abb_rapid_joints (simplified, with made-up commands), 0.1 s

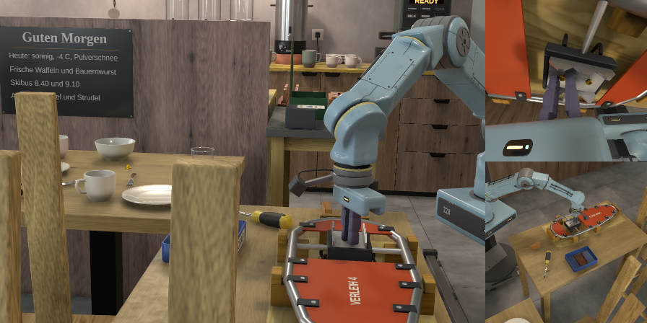R joints -29 56 9 62 -29 73 -168, 615 362 75, 1 0 -100, 10 -100 0, 11. Torso joints 484. Base. Camera 1077 1417 445, -25 -95 -21, -97 25 2
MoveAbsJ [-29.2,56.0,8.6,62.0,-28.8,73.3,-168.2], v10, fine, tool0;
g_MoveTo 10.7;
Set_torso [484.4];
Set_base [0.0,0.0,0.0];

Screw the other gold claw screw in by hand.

MoveAbsJ [-29.5,56.2,8.2,61.8,-28.4,73.3,-166.3], v20, fine, tool0;
g_MoveTo 0.1;
Set_base [-0.1,-0.1,0.0];
